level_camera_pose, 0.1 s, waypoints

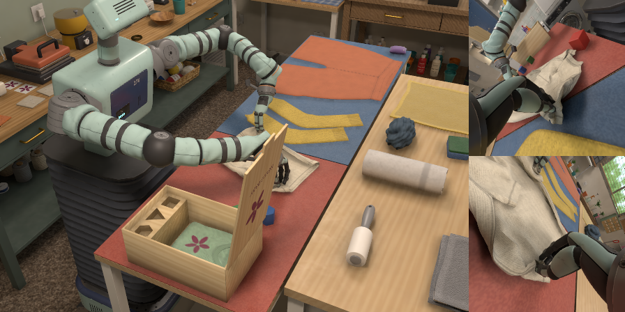R 117 983 1231, 9 99 -11, 55 5 83, 9, tips 13 26 104, 18 48 106, 3 48 105. L 64 959 1509, -2 99 -10, 22 10 97, 0, tips 12 -35 106, 18 -43 106, 3 -41 106. Base. Camera 1004, -2 58 81, 100 3 0
R529746558509599489555505583009t500500500i500500500m500500500 L516740627498599490522510597000t500500500i500500500m500500500 B500500500

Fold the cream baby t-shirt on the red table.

R529746558510599489555504584000t500505500i500492499m500493500 L516740627498600491522510597000t503476491i498516492m501508496 B500500501
